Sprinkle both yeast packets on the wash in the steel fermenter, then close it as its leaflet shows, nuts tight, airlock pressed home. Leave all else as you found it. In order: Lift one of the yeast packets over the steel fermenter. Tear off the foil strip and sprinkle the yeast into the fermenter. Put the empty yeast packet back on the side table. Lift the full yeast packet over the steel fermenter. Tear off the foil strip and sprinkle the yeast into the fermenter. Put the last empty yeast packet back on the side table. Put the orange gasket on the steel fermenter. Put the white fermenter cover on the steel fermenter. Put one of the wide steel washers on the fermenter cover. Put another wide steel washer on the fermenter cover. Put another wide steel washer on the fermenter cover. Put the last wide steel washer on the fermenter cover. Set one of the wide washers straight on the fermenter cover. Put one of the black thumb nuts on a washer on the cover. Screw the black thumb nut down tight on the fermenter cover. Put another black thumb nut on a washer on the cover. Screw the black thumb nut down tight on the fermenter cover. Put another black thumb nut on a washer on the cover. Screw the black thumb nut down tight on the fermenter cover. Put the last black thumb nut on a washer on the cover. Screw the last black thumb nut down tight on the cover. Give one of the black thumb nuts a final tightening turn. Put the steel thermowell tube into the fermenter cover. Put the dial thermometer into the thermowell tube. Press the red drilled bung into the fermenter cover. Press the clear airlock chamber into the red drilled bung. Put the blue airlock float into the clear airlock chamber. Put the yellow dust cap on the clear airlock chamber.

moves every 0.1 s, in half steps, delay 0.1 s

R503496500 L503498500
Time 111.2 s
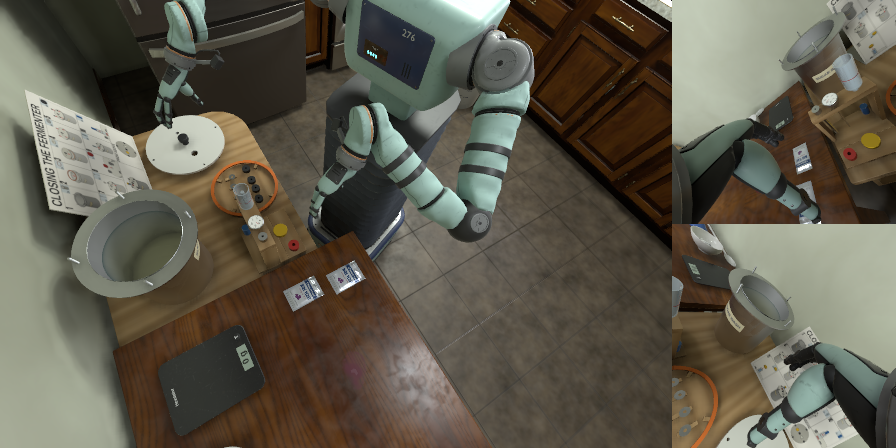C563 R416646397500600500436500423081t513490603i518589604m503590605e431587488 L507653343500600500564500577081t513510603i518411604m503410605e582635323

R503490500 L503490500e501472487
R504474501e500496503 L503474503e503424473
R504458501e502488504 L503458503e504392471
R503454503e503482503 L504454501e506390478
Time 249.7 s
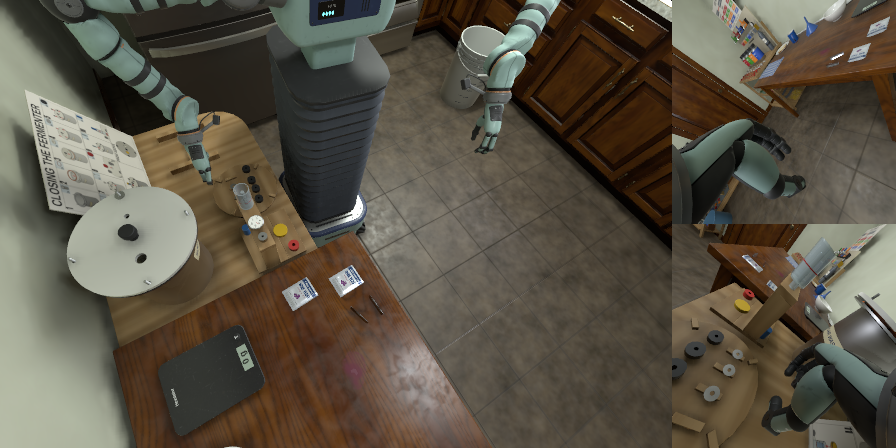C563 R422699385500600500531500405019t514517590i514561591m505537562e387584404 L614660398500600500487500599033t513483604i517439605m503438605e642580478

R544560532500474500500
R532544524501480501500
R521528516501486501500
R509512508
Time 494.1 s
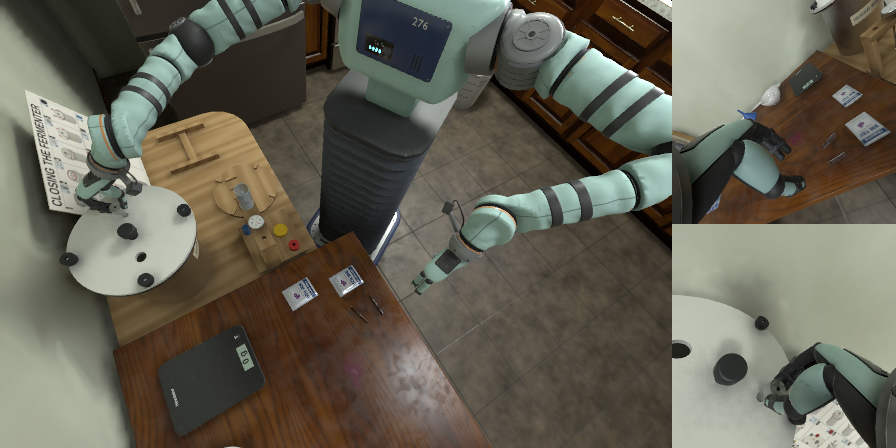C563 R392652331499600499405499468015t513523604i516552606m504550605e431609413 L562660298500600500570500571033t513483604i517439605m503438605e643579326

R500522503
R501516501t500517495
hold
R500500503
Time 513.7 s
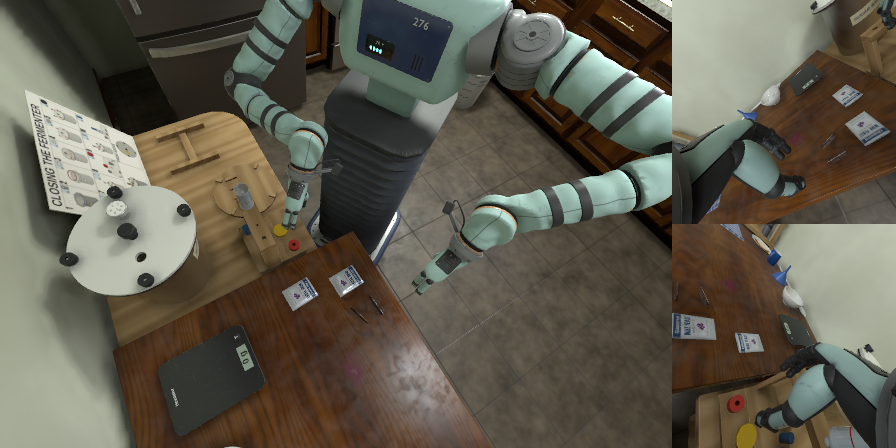C563 R489679343500600501462501408058t513504605i518574605m504574605e450641422 L563660298500600500570500571033t513483604i517439605m503438605e643579326

R484600488499502499500e510510504
R485590489e514510499
R487574491497502500500e515508495
R487554494e511506494
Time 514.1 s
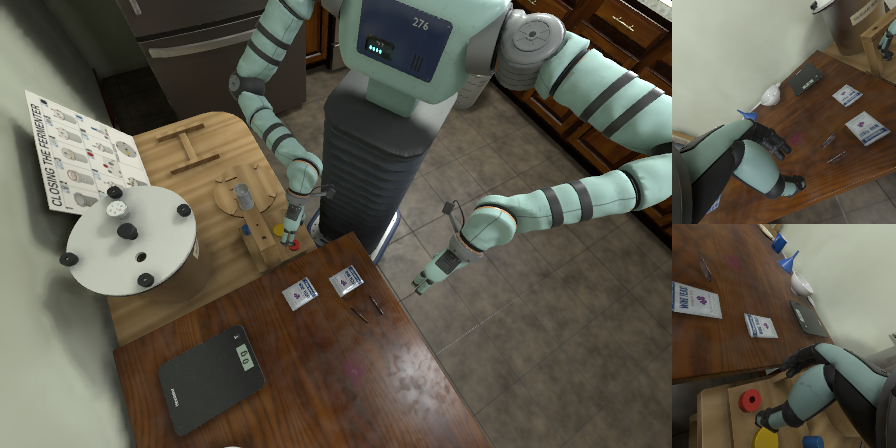C563 R486702340500600501460501408058t513504605i518574605m504574605e453644422 L563660298500600500570500571033t513483604i517439605m503438605e643579326

R493536496500502500500
R496516499
hold
hold
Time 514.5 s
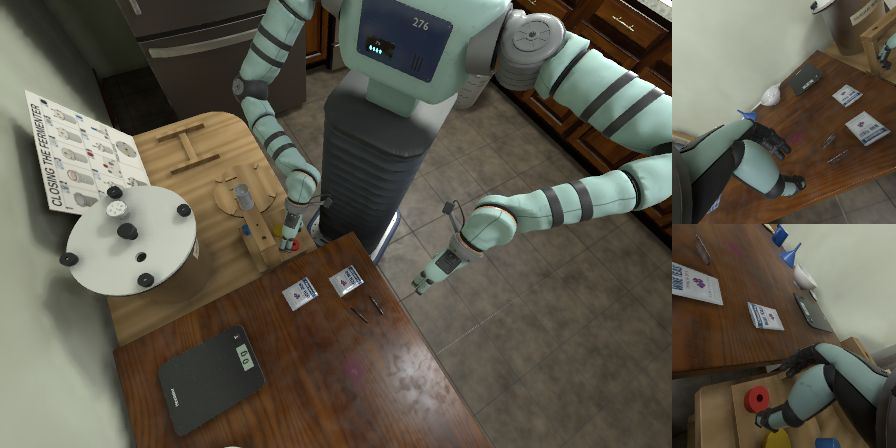C563 R485707339500600501459501409058t513504605i518574605m504574605e455645421 L563660298500600500570500571033t513483604i517439605m503438605e643579326

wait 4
R497498503
R496498502
R499498501
hold
hold
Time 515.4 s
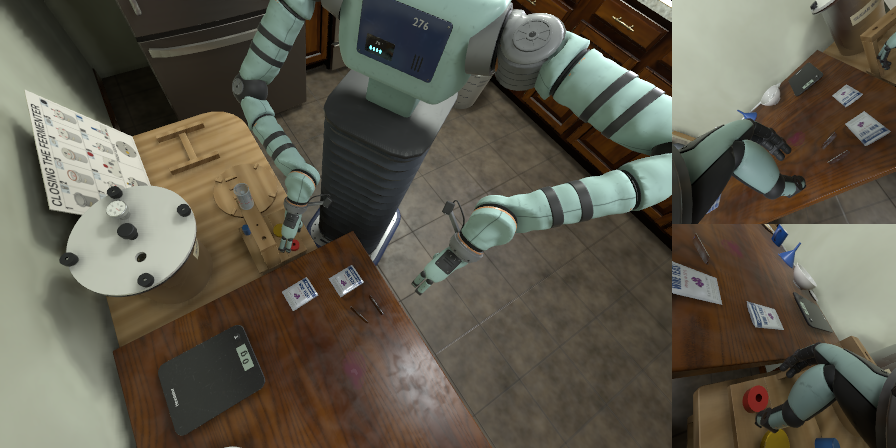C563 R485707339500600501459501409058t513504605i518574605m504574605e454645421 L563660298500600500570500571033t513483604i517439605m503438605e643579326

R500514503499500499500t500503500i500497500m500497500
R499530504i500498500m500499500
R499536504t500509500i499495500m500497500
R502536504t500501500i500499500m500499500
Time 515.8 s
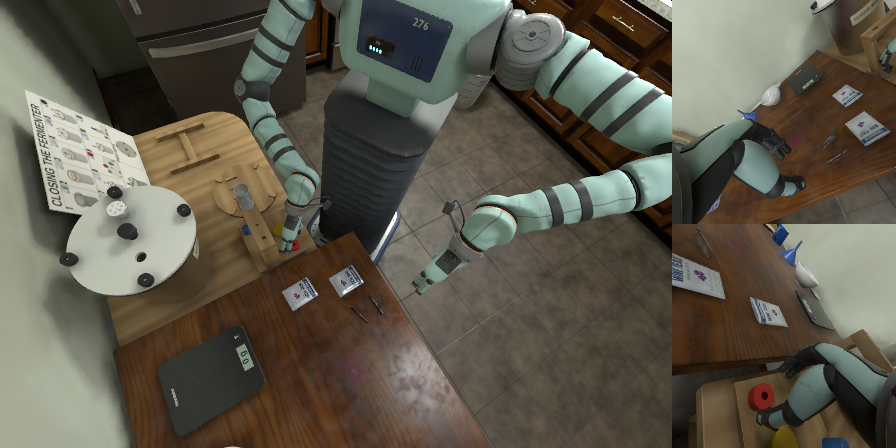C563 R485713339500600500459500409052t513507605i518572605m504573605e456646421 L563660298500600500570500571033t513483604i517439605m503438605e643579326

R500532503497500500500t500507500i500495500m500497500
R499524504t500498500i500501500m500499500
R499512504i500501500
hold
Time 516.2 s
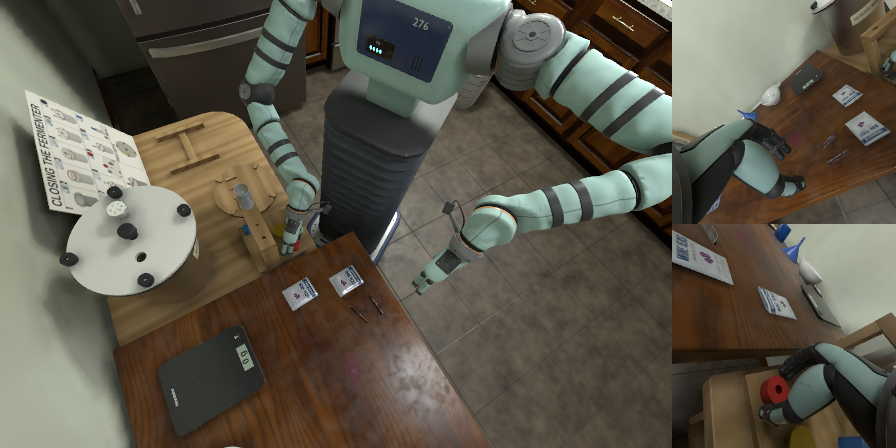C563 R485719339500600499459500409047t513510605i518569605m504571605e458647421 L563660298500600500570500571033t513483604i517439605m503438605e643579326

R499498501
hold
Rt500503500i500497500m500497500
Rt500505500i500495500m500495500
Ri500495500m500495500
Rt500504500i500495500m500495500
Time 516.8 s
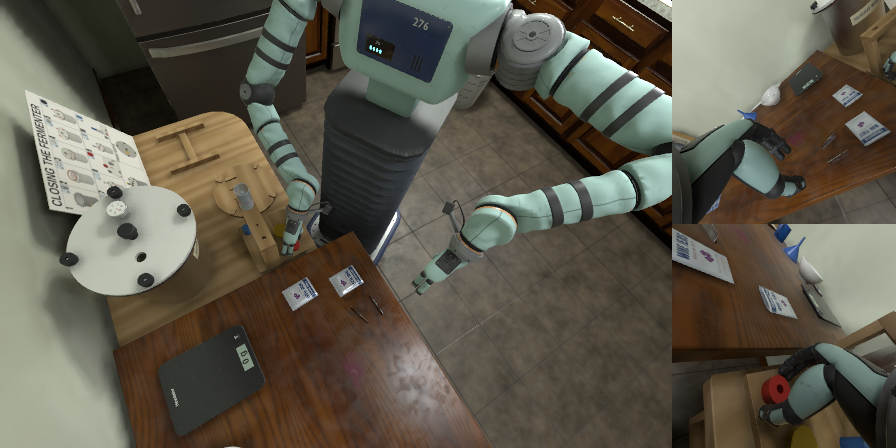C563 R485719339500600499459499409042t513512605i518567605m504567606e459647421 L563660298500600500570500571033t513483604i517439605m503438605e643579326

Rt500504500i500495500m500495500
Rt500504500i500495500m500495500
Rt500504500i500495500m500495500
Rt500504500i500495500m500495500
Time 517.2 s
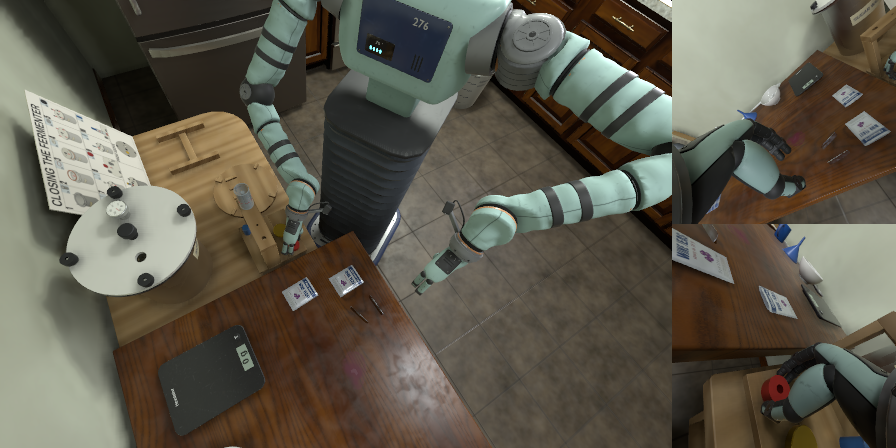C563 R485719339500600499459499409032t513516605i518561605m504561606e459647421 L563660298500600500570500571033t513483604i517439605m503438605e643579326

Rt499504500i500495500m500494500
Rt499502500i500495500m500494500
Ri500499500m500499500
Rt501508499i500496499m500499499
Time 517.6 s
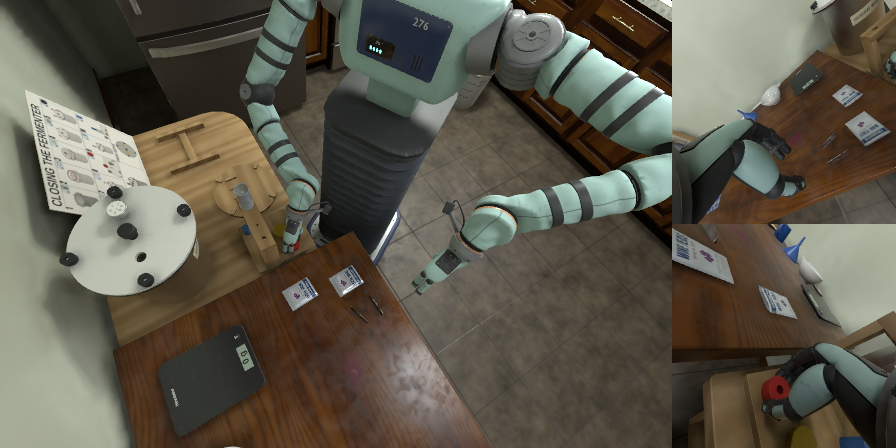C563 R485719339500600499459499409028t513516605i518558606m504557606e459647421 L563660298500600500570500571033t513483604i517439605m503438605e643579326

Rt501515497i499492498m500497498
Rt502518495i499490497m500495498
R499494501i499490497m500494498
R499480501t501517496i500488497m500492498e490492496
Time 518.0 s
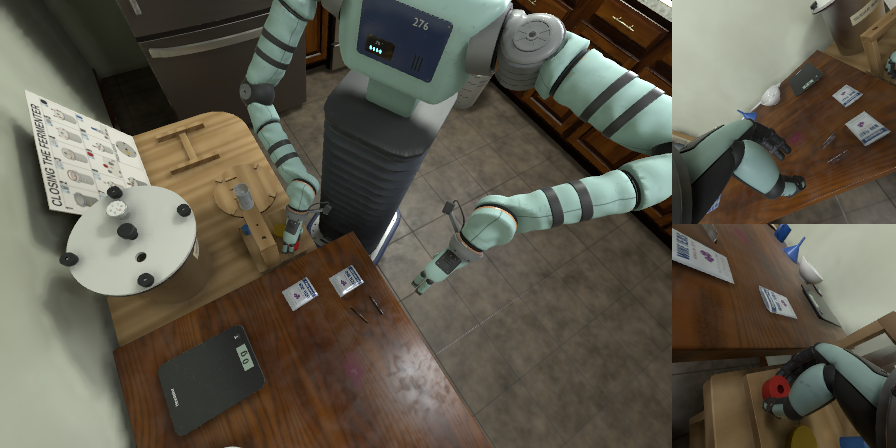C563 R485719339500600499459499409026t513519604i517557605m503557605e459647421 L563660298500600500570500571033t513483604i517439605m503438605e643579326

R499460501
R502436504
R503418505
R506402508e473484506
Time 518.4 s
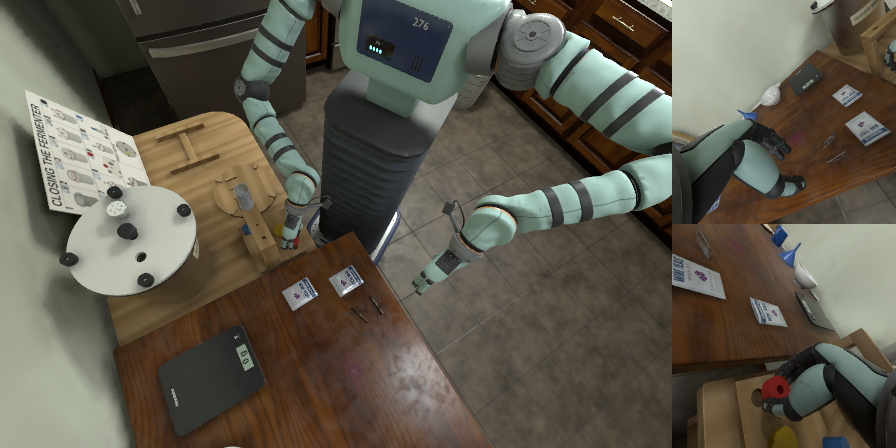C563 R485709340500600499459499409025t513518605i518556605m503556606e455646422 L563660298500600500570500571033t513483604i517439605m503438605e643579326

R508392512e475482501
R509390514e480484498
R508388512
R503388511
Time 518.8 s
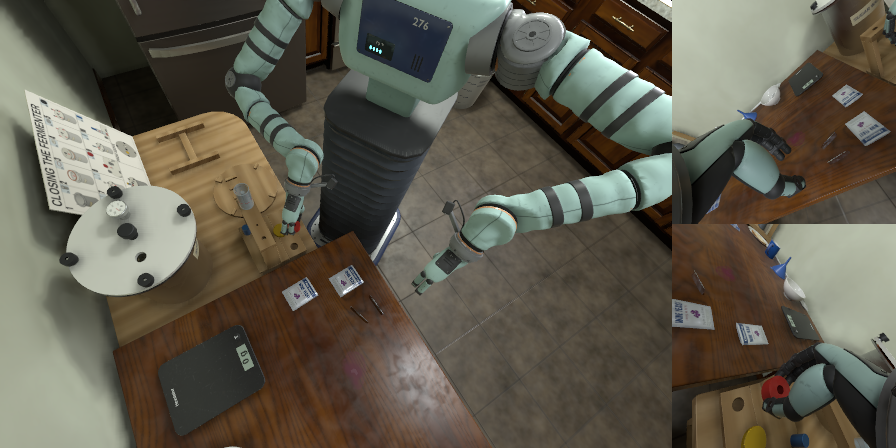C563 R487686342500600499459499409025t513518605i518556605m503556606e450642423 L563660298500600500570500571033t513483604i517439605m503438605e643579326

R498388509e488482481
R483390501
R466396491
R444414479
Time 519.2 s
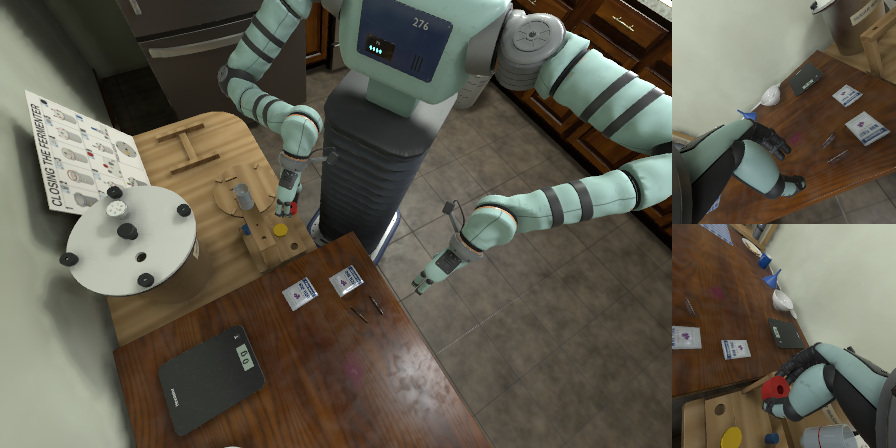C563 R483659342500600499459499409025t513518605i518556605m503556606e446637419 L563660298500600500570500571033t513483604i517439605m503438605e643580326

R425432470
R412452464500502500500
R403472458
R401486457500502500500
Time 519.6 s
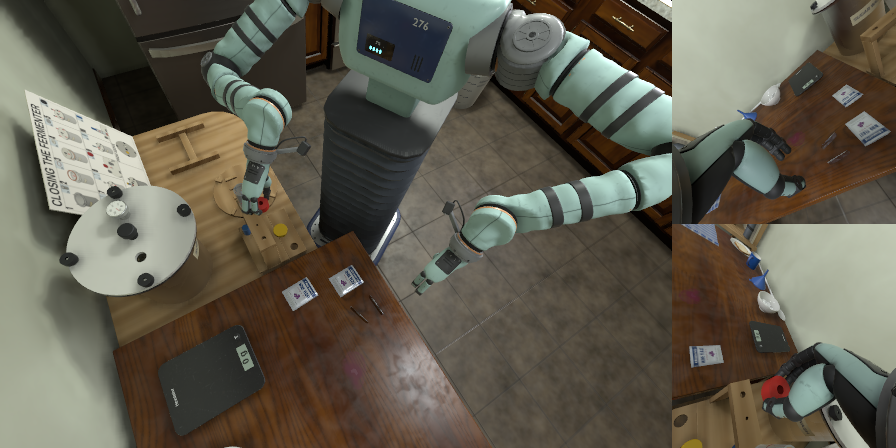C563 R467649335500600500459500409025t513518605i518556605m503556606e440629417 L563660298500600500570500571033t513483604i517439605m503438605e643579326

R403492456500504500500
R403494453
R401496454499502501500
R401496454
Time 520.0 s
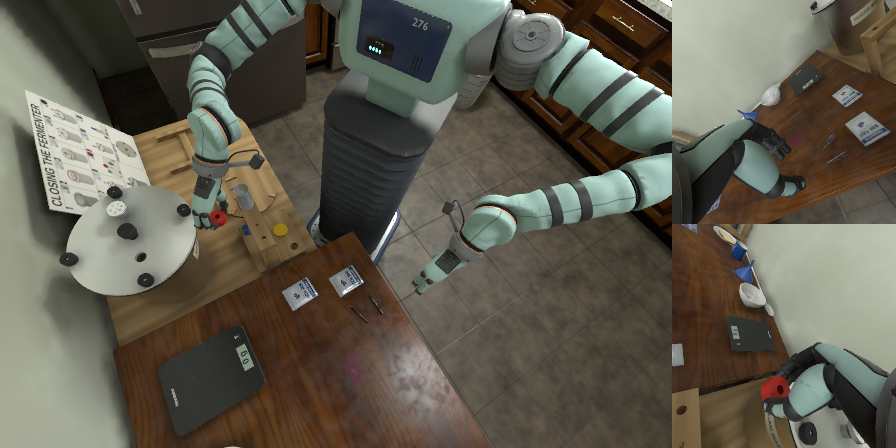C563 R443648323501600501457501410025t513518605i518556605m503556606e436621415 L563660298500600500570500571033t513483604i517439605m503438605e643579326

R401496454499502501500
R401498454499504501500
R403498456
R413496459
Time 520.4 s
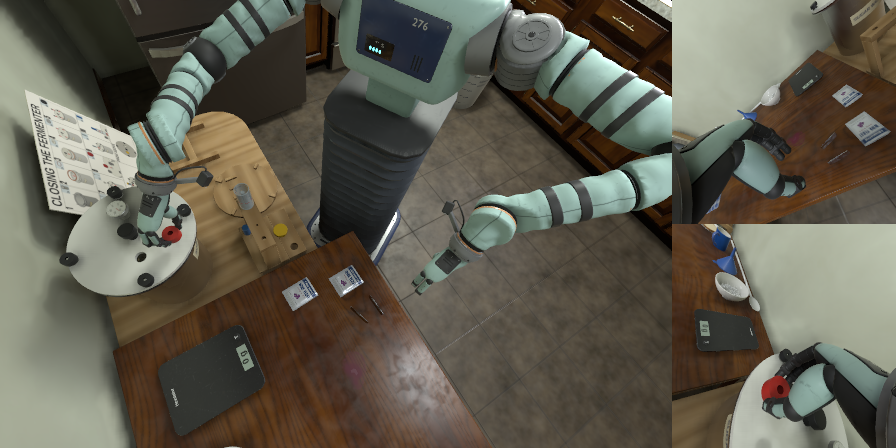C563 R424648313501600501456501410025t513518605i518556605m503556606e436616409 L563660298500600500570500571033t513483604i517439605m503438605e643579326

R423496466497502503500
R443498476
R464498486
R484498494
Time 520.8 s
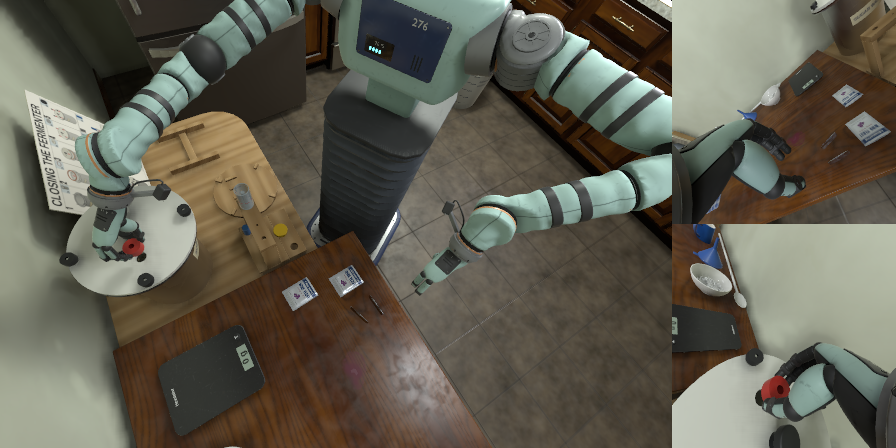C563 R409647306501600500455500411025t513518605i518556605m503556606e439608399 L563660298500600500570500571033t513483604i517439605m503438605e643579326

hold
R500498503
hold
hold
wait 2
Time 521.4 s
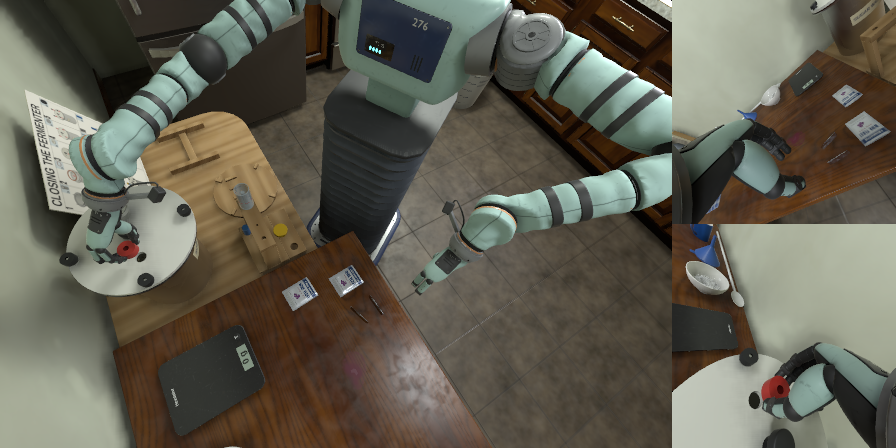C563 R407647305500600500455500411025t513518605i518556605m503556606e440607397 L563660298500600500570500571033t513483604i517439605m503438605e643579326

Rt500518495
hold
R502496504
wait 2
R502512504
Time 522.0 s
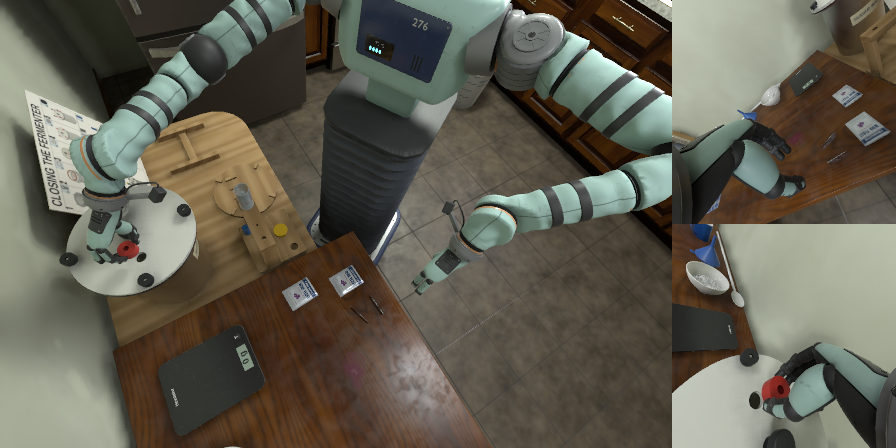C563 R407647306500600500455500411025t513519605i518556605m503556606e440607397 L563660298500600500570500571033t513483604i517439605m503438605e643579326

R503524505
R503526505
R502524504
R500518503
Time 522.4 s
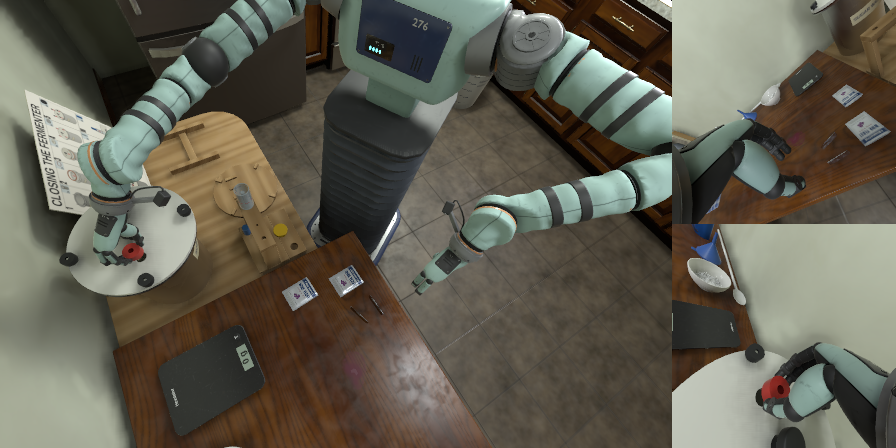C563 R408653306500600500455500411025t513519605i518556605m503556606e441609397 L563660298500600500570500571033t513483604i517439605m503438605e643579326

R500512503
R502508504
R502506504
R500506503
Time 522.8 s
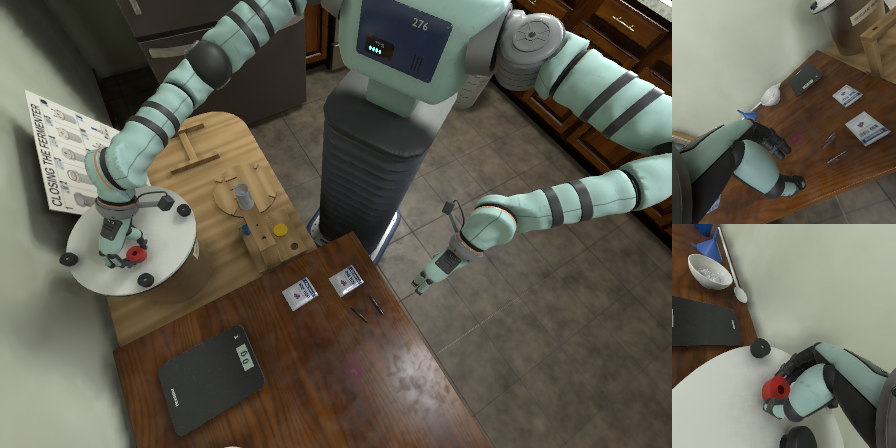C563 R408655306500600499455499411025t512519604i518556605m503556606e442610397 L563660299500600500570500571033t513483604i517439605m503438605e643579326

hold
hold
R499504504501510499500
R499504504500520500500
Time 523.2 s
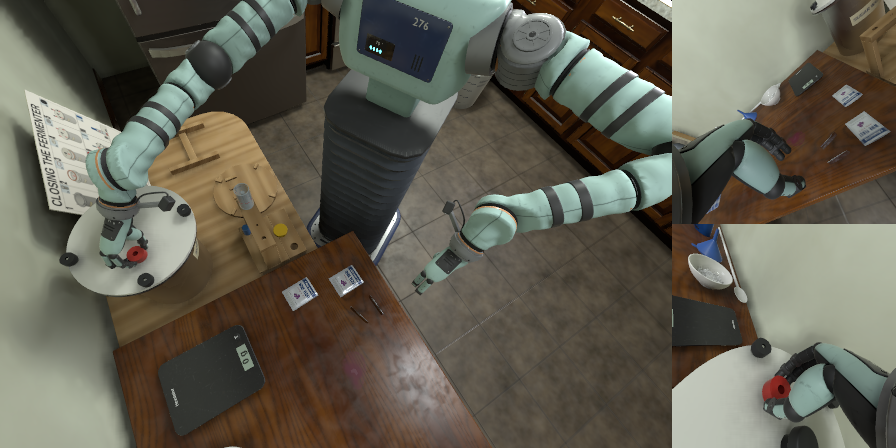C563 R408656306500600499455499411025t512519604i518556605m503556606e442610397 L563660299500600500570500571033t513483604i517439605m503438605e643579326

R499504504500524500500t503518496i499489497m501493497
R499502504500524500500
R499504504500524500500
R499504504500522500500
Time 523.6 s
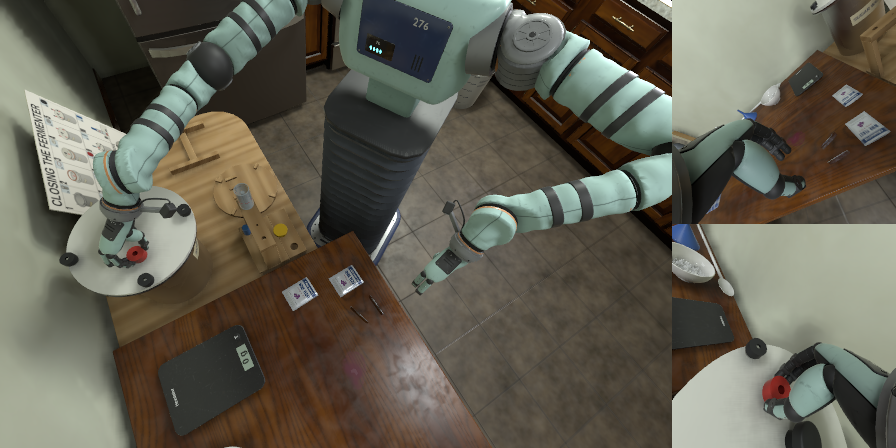C563 R408656306500600499440499420025t512519604i518556605m504557605e443610396 L563660298500600500570500571033t513483604i517439605m503438605e643579326

R499504504500514500500
R500496503
hold
hold
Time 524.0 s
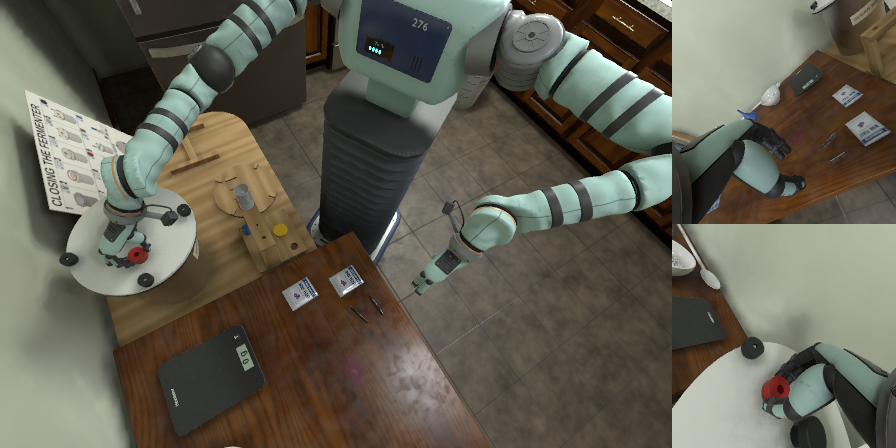C563 R407657306500600499433499426025t513518605i518556606m504556605e444611395 L562660298500600500570500571033t513483604i517439605m503438605e643579326

hold
hold
R500500503
R500504503
